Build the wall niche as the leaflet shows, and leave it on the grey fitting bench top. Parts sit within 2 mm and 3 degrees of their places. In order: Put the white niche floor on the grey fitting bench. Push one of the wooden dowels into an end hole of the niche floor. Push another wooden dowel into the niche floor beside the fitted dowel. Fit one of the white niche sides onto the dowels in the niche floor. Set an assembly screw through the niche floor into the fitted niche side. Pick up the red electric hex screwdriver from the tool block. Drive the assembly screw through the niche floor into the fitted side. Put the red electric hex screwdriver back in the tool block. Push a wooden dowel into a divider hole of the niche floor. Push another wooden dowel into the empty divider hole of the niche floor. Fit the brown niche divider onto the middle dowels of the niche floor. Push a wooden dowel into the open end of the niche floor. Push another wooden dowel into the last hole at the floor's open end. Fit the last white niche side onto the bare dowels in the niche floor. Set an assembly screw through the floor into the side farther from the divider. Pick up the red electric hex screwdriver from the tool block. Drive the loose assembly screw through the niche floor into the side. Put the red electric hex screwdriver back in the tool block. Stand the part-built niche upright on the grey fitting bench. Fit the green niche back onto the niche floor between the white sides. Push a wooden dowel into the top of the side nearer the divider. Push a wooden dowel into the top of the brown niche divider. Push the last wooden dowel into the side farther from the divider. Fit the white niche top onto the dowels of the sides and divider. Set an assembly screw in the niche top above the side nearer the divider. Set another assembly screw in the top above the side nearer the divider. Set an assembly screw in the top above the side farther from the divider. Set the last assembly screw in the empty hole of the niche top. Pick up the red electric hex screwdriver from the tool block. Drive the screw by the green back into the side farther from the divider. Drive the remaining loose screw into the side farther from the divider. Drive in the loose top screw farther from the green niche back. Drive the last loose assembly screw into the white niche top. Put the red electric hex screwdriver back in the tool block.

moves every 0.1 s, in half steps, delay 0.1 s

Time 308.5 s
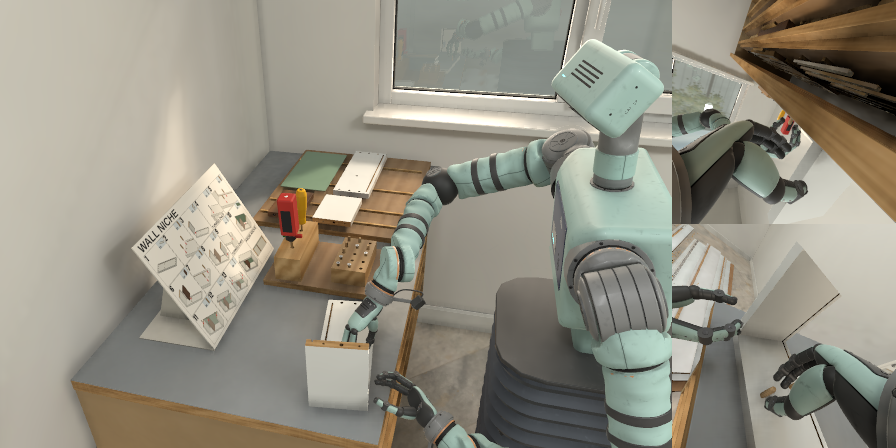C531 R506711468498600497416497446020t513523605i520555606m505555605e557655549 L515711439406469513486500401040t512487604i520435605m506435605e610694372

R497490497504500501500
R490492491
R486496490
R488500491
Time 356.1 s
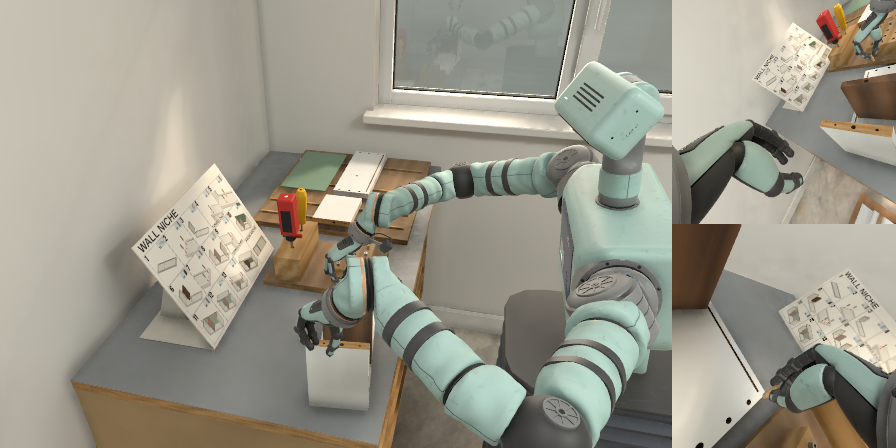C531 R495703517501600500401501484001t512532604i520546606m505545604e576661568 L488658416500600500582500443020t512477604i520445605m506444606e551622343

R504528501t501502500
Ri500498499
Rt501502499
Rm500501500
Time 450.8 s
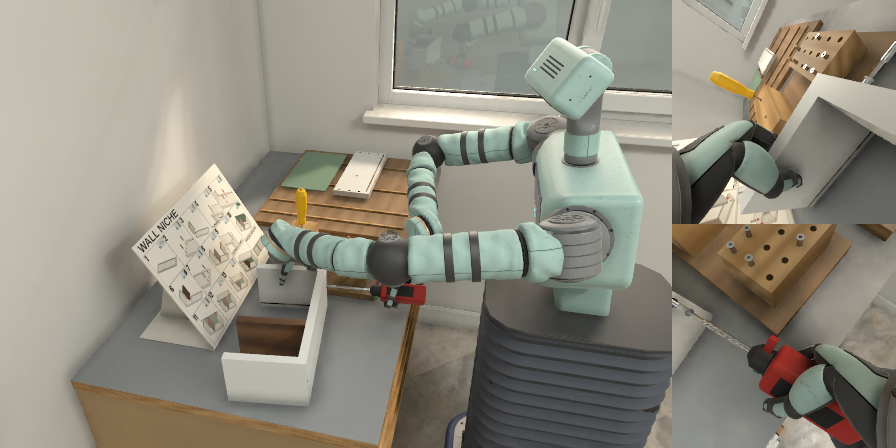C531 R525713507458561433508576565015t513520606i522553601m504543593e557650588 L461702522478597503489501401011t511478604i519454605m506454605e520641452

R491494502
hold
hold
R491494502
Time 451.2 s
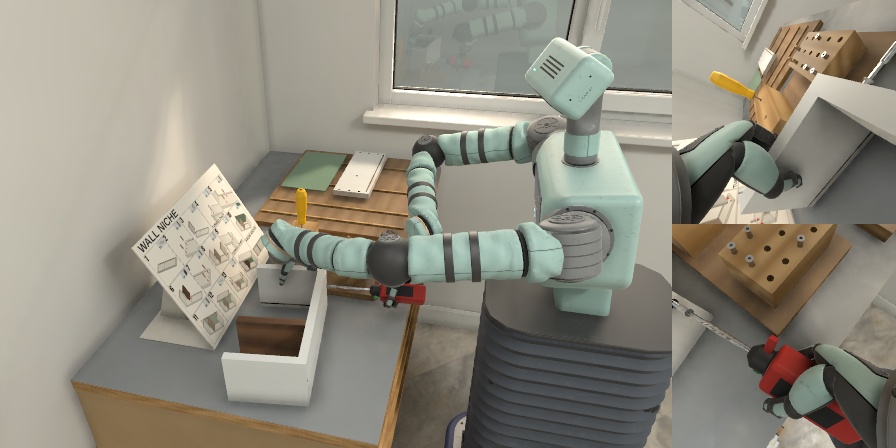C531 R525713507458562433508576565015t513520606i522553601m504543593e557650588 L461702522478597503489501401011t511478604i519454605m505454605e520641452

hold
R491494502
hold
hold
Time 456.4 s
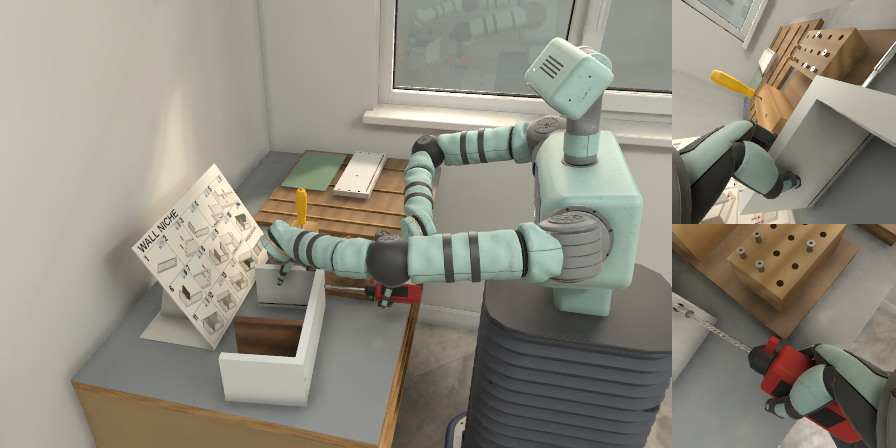C531 R521714508458562434508575565013t511522605i522553601m504543593e556650588 L460703522478597503490501401011t509478604i519454605m505454606e520642452

R487492503
hold
hold
R487490503
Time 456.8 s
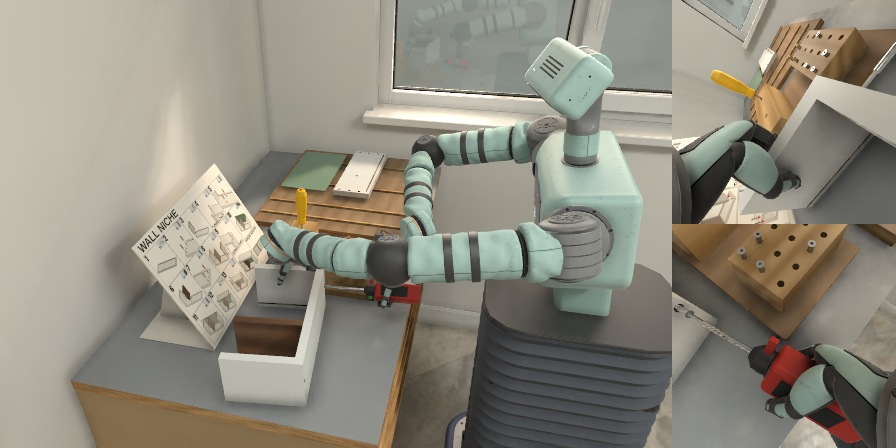C531 R521714508458562434508575565013t511522605i522553601m504543593e556650588 L460703522478597503490501401011t509478604i519454605m505454606e520642453

R487492503
hold
R485492500
hold
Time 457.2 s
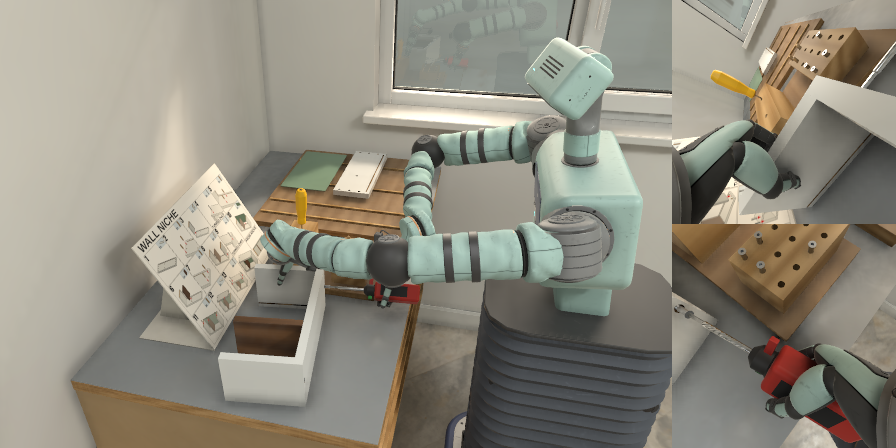C531 R521714508458562434508575565013t510522605i522553601m504543593e556650588 L460703522478597503490501401011t509478604i519454605m505454606e520642453

hold
R487492503
R487492503
hold
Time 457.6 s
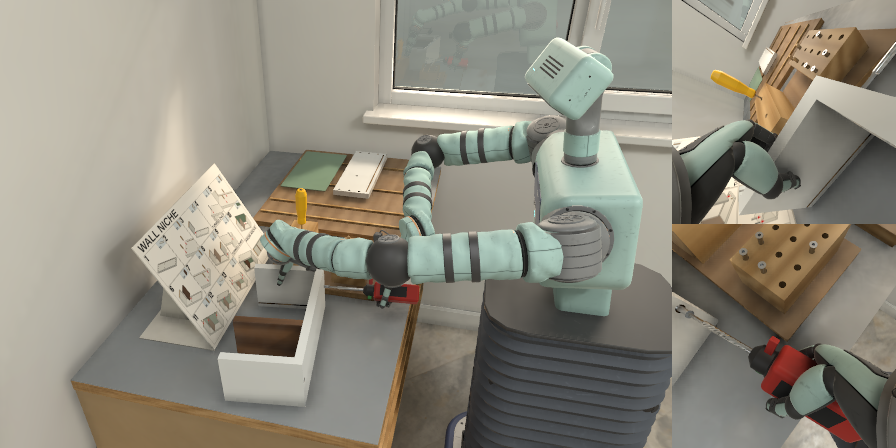C531 R520714508458562434508575565013t510522605i522553601m504543593e556650587 L460703522478597503490501401011t509478604i519454605m505454606e520642453

R485492502
hold
hold
hold
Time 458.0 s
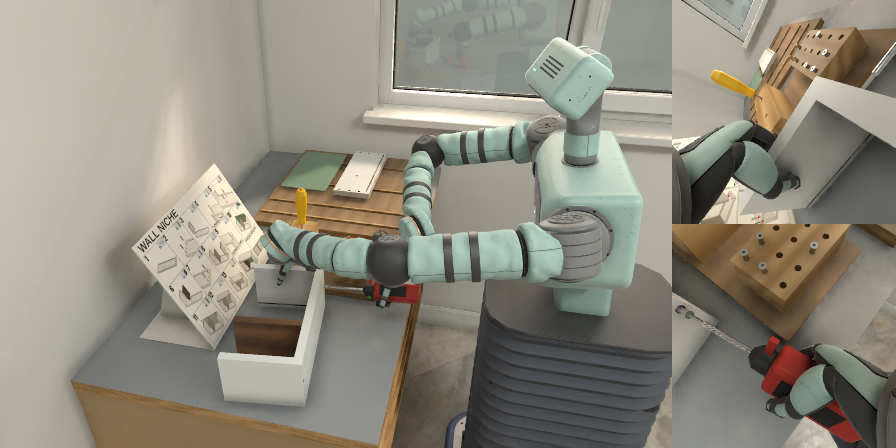C531 R520714508458562434508575565013t510522605i522553601m504543593e556650587 L460703522478597503490501401011t508478604i519454605m505454606e520642453

R487490503
hold
R485492502
hold
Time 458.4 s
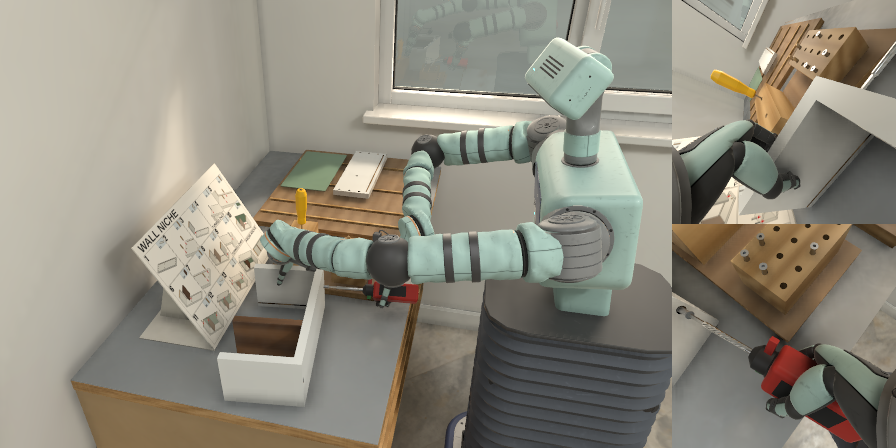C531 R520713508458562434508575565013t510522605i522553601m504543593e556650587 L460703522477597503490501401011t508478604i519454605m505454606e520642453

R485492502
hold
hold
R485492502
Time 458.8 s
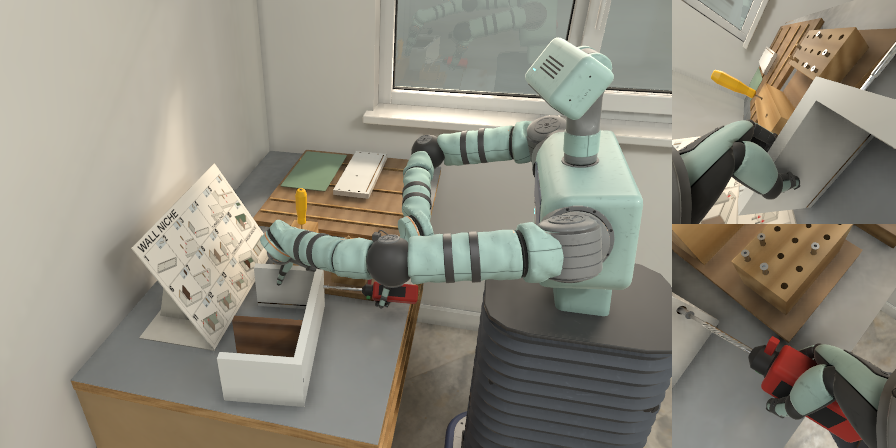C531 R520714508458562434508575566013t510523605i522553601m504543593e556650587 L460702522477597503490501401011t508478604i519454605m505454606e520642453

hold
R485490502
hold
hold
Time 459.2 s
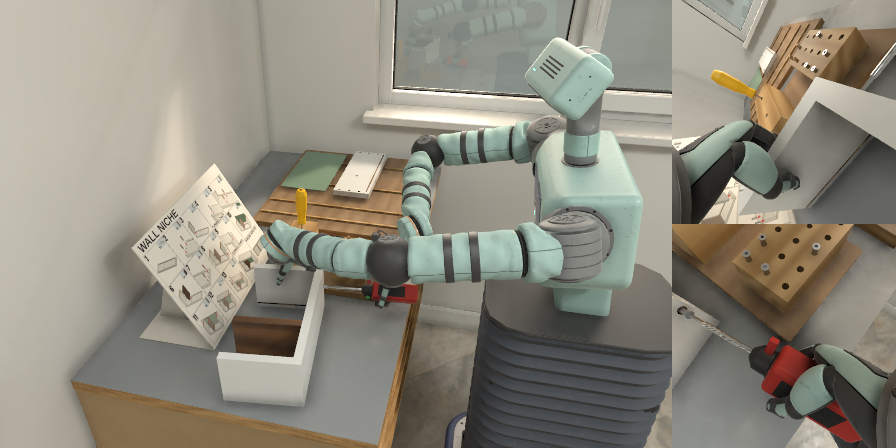C531 R519714508458562434508575566013t510523605i522553601m504543593e556650587 L460702522477597503490501400011t508478604i519454605m505454606e520642453

R485492502
hold
hold
hold
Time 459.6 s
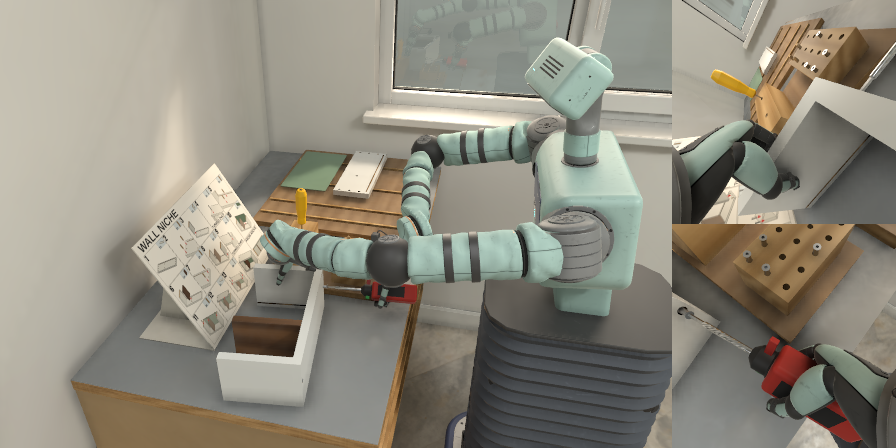C531 R519714508458562434508575566012t510523605i522553601m504543593e556650587 L460702522477597503490501400011t507478604i519454605m505454606e520642453

hold
hold
hold
hold
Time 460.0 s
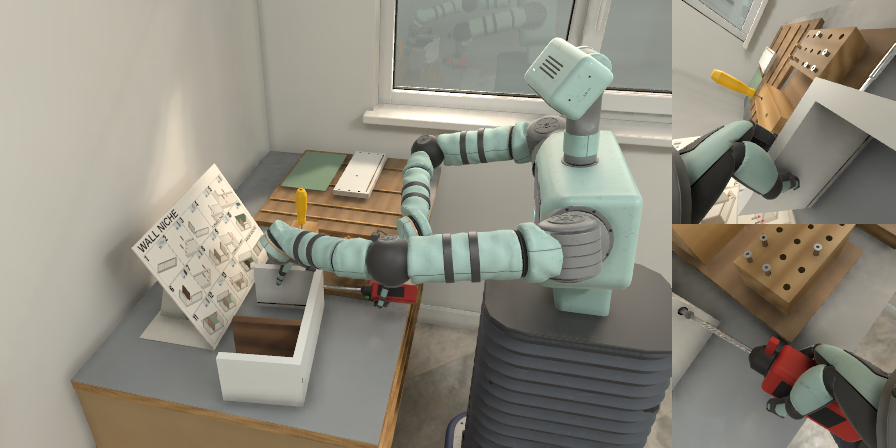C531 R519714508458562434508575566012t510523605i522553601m504543593e556650587 L460703522477597503490501400011t507478604i519454605m505454606e520642453

R487490503
hold
hold
hold
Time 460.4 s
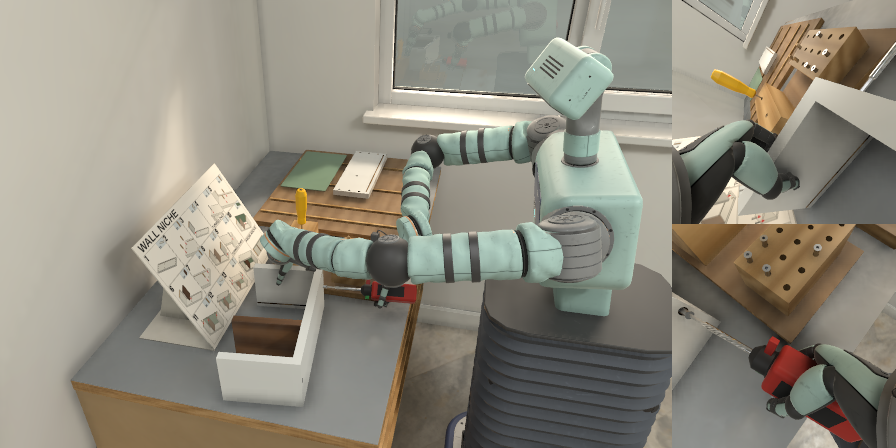C531 R519713508458562434508575566012t510523605i522553601m504543592e556649587 L460702522477597503490501400011t507478604i519454605m505454606e520642453

R485492502
hold
R485490502
hold
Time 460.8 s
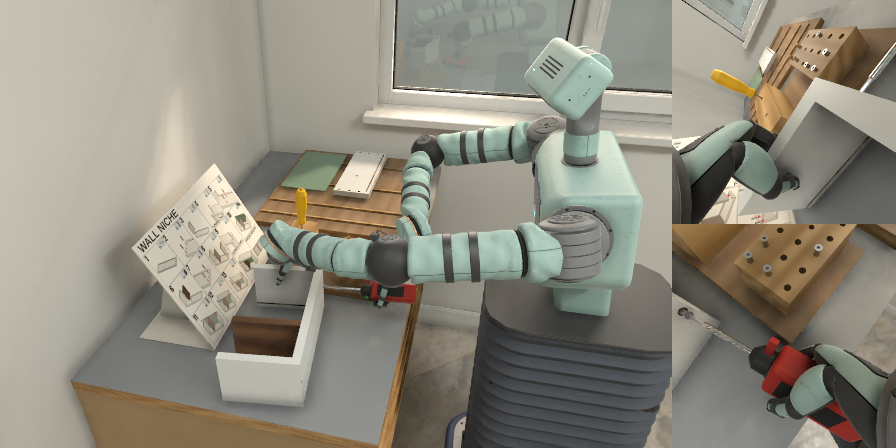C531 R519714508458562434508575566012t509523605i522553601m504543592e556649587 L460703522477597503490501400011t507478604i519454605m505454606e520642453

hold
R486490505496494501500
hold
R485492502
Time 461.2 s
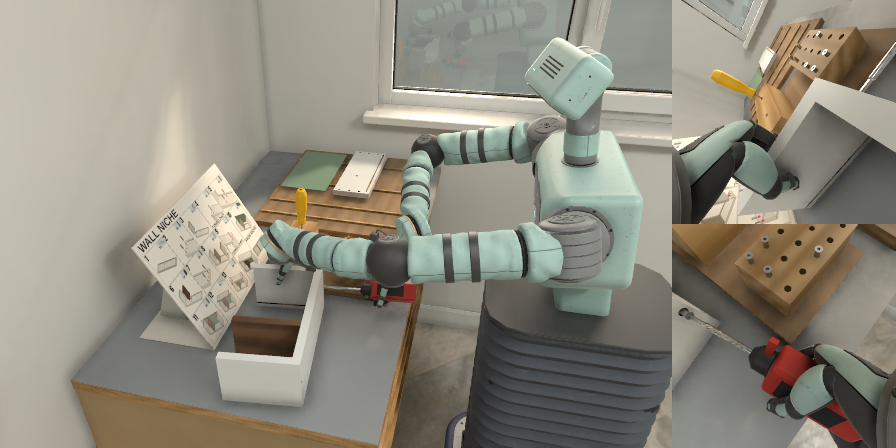C531 R519713508458562434508575566012t509523605i522553601m504543592e556649587 L460703522477597503490501400011t507478604i519454605m505454606e520642453

hold
hold
R485490502
hold
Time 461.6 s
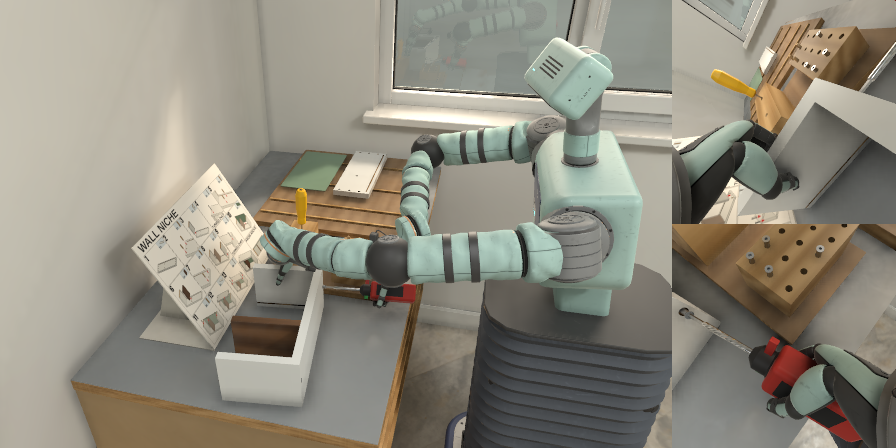C531 R518714508458562434508575566012t509523605i522553601m504543592e556649587 L460703522477597503490501400011t507478604i519454605m505454606e520642453

hold
hold
hold
hold
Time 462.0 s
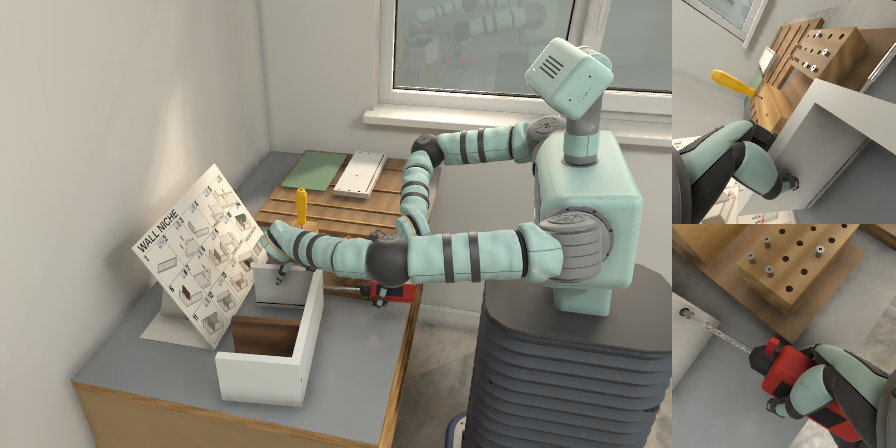C531 R518713508458562434508575566012t509523605i522553601m504543592e556649587 L460702522477597503490501400011t506478604i519454605m505454606e520642453

R485490502
hold
hold
hold
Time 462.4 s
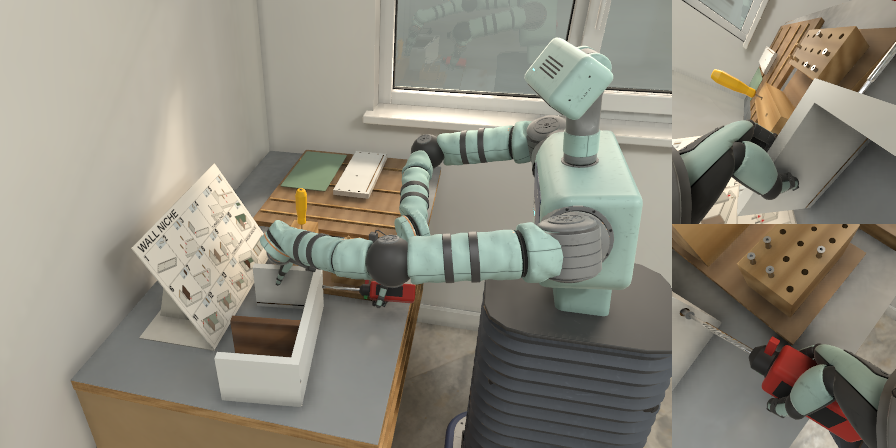C531 R518713508458562434508575566012t509523605i522553601m504543592e556649587 L460703522477597503490501400011t506478604i519454605m505454606e520642453

R484492504
hold
hold
L518498503
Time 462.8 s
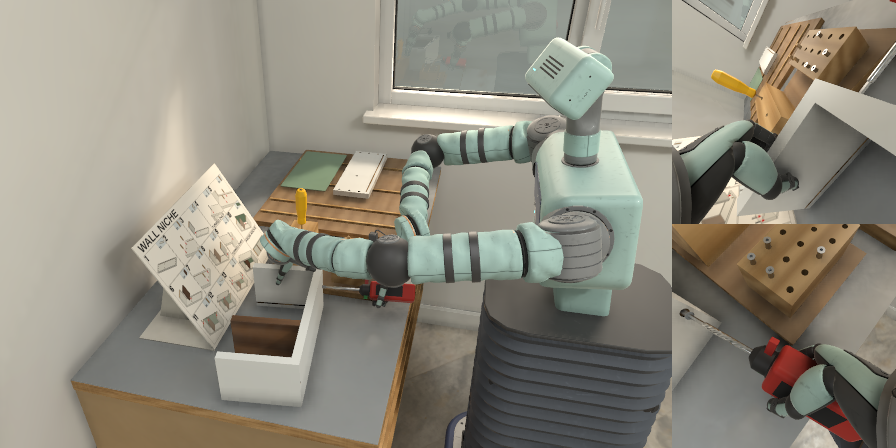C531 R518713508458562434508575566012t509523605i522553601m504543592e556649587 L460702522477597503490501400011t506478604i519454605m505454606e520642453

R485490502
hold
hold
hold
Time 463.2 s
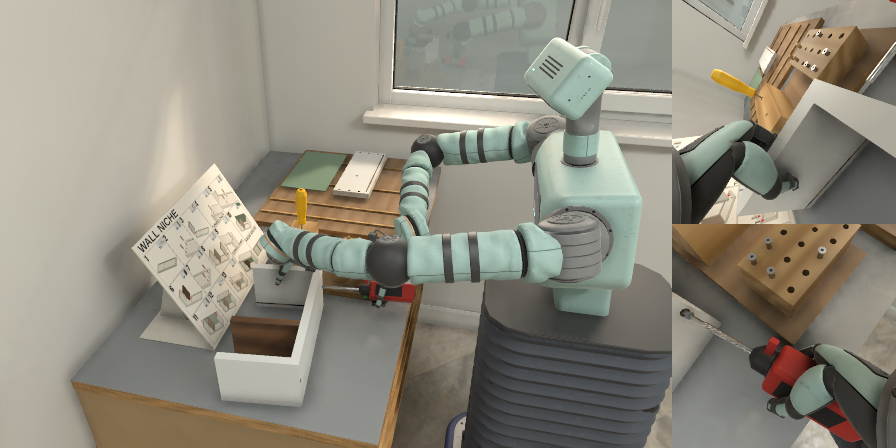C531 R518713508458562434508575566012t509523605i522553601m504543592e556649587 L460703522477597503490501400011t506478604i519454605m505454606e520642453

hold
hold
hold
hold
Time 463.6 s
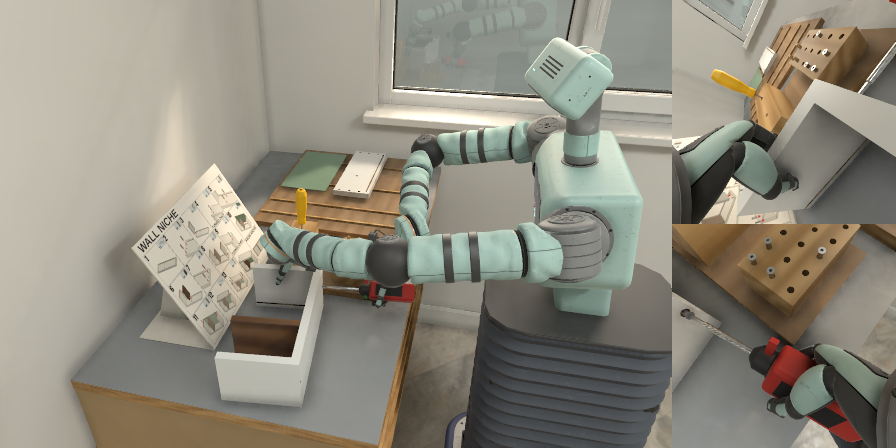C531 R518713508458562434508575566012t509523605i522553601m504543592e556649587 L460703521477597503490501400011t506478604i519454605m505454606e520642452

L520498503
L520498501
L522498502
hold
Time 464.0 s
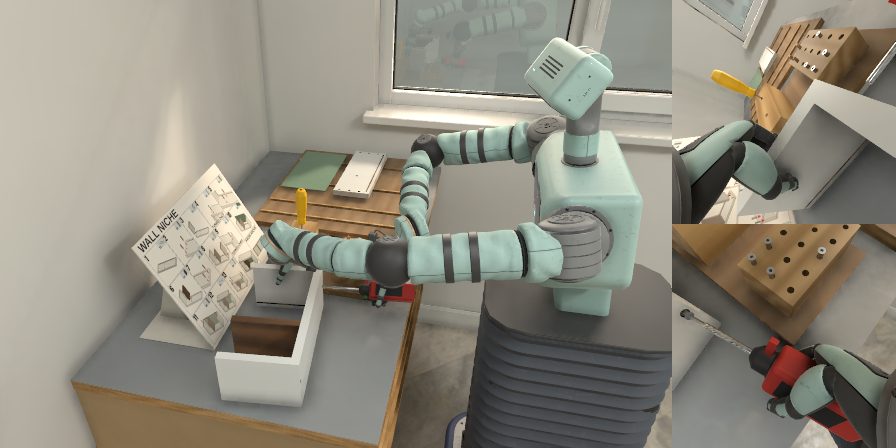C531 R518713508458562434508575566012t509523605i522553601m504543592e556649587 L460703521477597503490501400011t506477604i519454605m505454606e520641452

hold
hold
hold
hold
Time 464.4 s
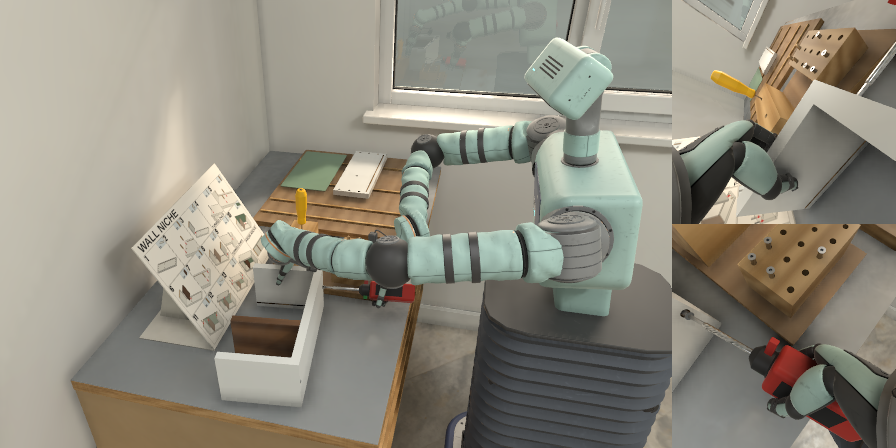C531 R518713508458562434508575566012t509523605i522553601m504543592e556649587 L460703521477597503490501400011t505477604i519454605m505454606e520641452

hold
hold
R484492504 L520498503
hold
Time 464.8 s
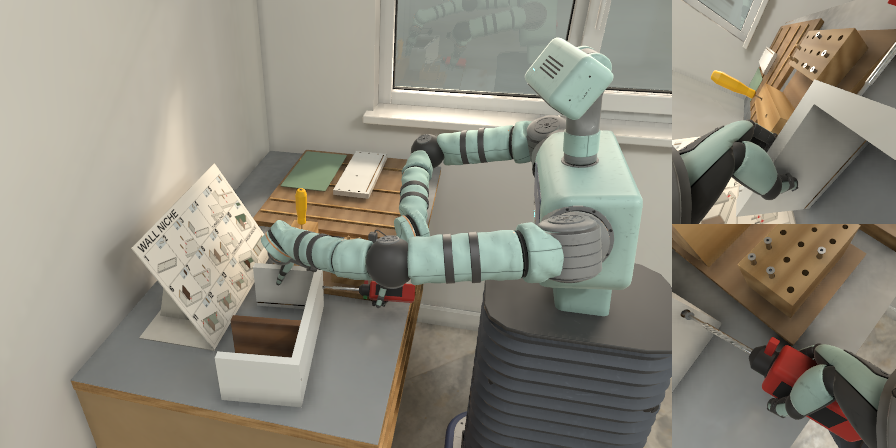C531 R518713508458563434508575566012t509523605i522553601m504543592e556649587 L460702521477597503490501400011t505477604i519454605m505454606e520641452

hold
R483490502
hold
hold
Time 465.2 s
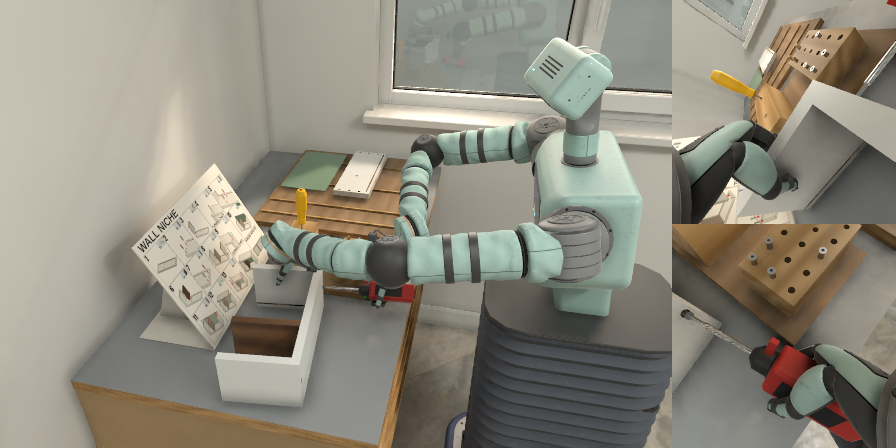C531 R517714508458563434508575566012t509523605i522553601m504543592e556649587 L460703521477597503490501400011t505477604i519454605m505454606e520641452

hold
R484490504
hold
hold
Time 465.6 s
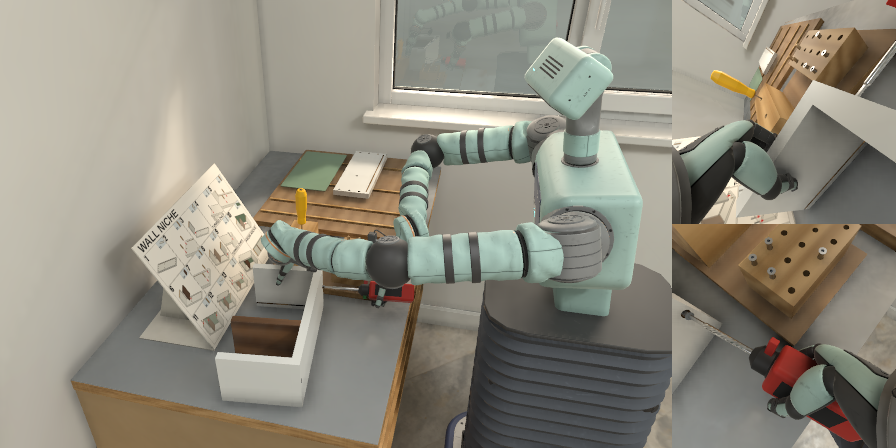C531 R517713508458563434508575566012t509523605i522553601m504543592e556649587 L460703521477597503490501400011t505477604i519454605m505454606e520641451

hold
R483490502
hold
hold
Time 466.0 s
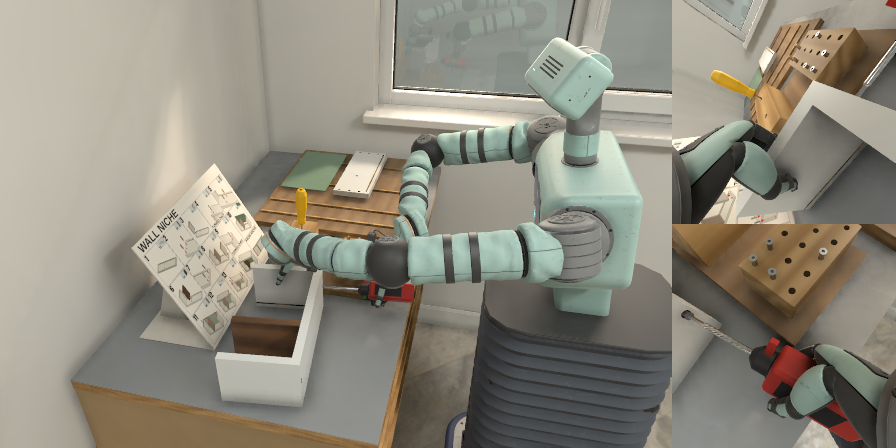C531 R517713508458563434508575566012t509523605i522553601m504543592e556649587 L460703521477597503490501400011t505478604i519454605m505454606e520641451

R484490504
R484490504
hold
hold
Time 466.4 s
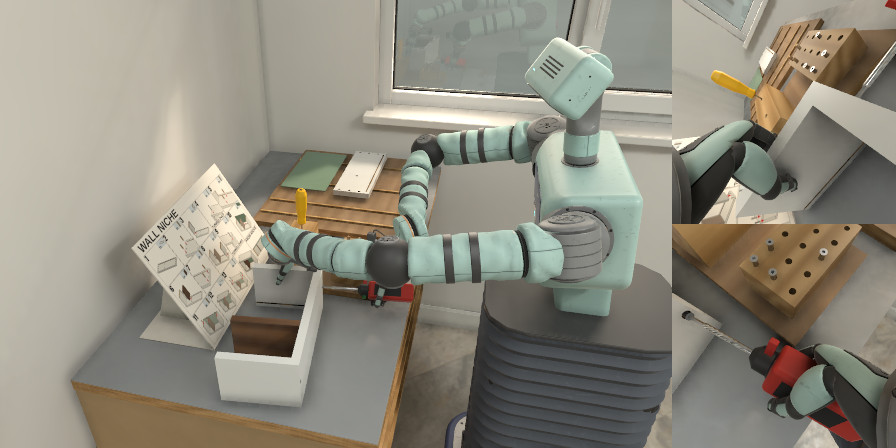C531 R517713508458563434508575566012t509523605i522553601m504543592e556649587 L460702521477597503490501400011t504477603i519454605m505454606e520641451

hold
hold
R485490502
R484490504
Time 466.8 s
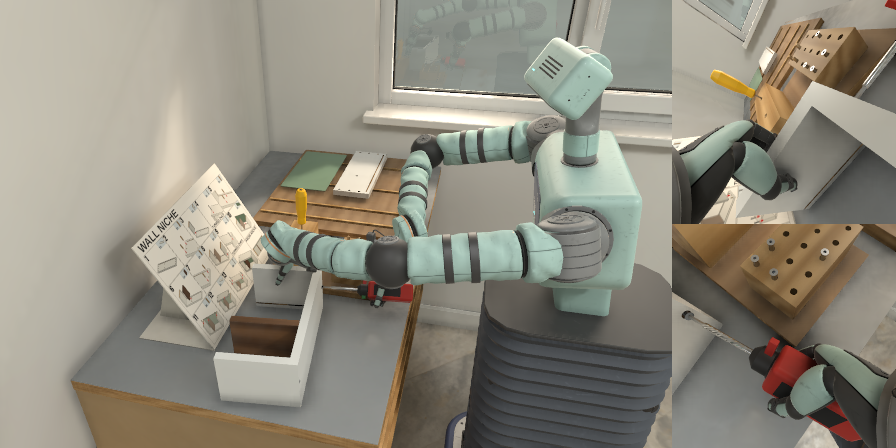C531 R517713508458563434508575566012t508524605i522553601m504543592e556649587 L460703521477597503490501400011t504477603i519454605m505454606e520641452

hold
hold
hold
hold
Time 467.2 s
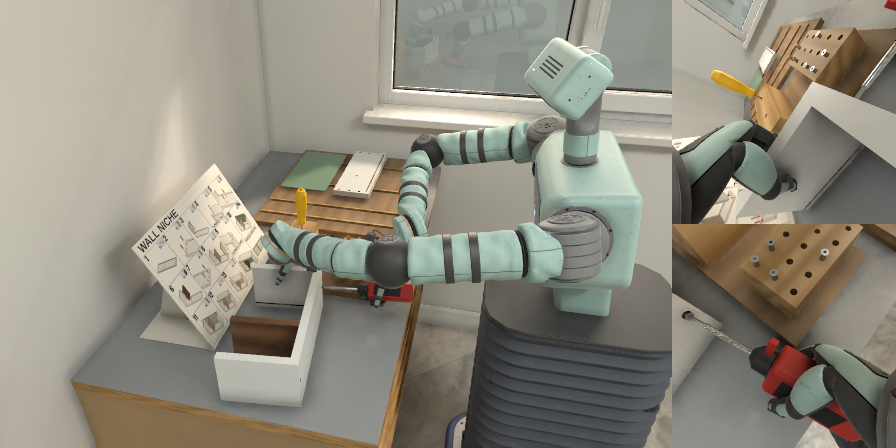C531 R517713508458563434508575566012t508524605i522553601m504543592e556649587 L460703521477597503490501400011t504477603i519454605m505454606e520641451

hold
hold
hold
hold
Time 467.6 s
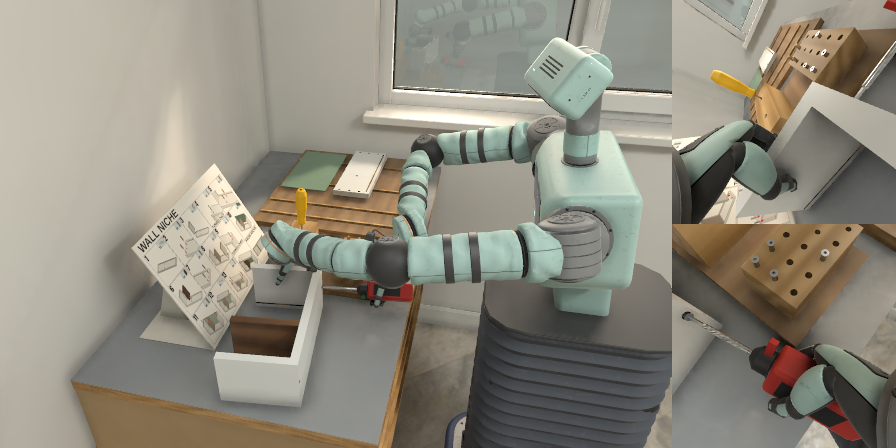C531 R516713508458563434508575566012t508524605i522553601m504543592e556649587 L460703521477597503490501400011t504477603i519454605m505454606e520641451

hold
R485490502 L522496504
R485490500496498501500 L522496502
R484490500 L524496502
hold
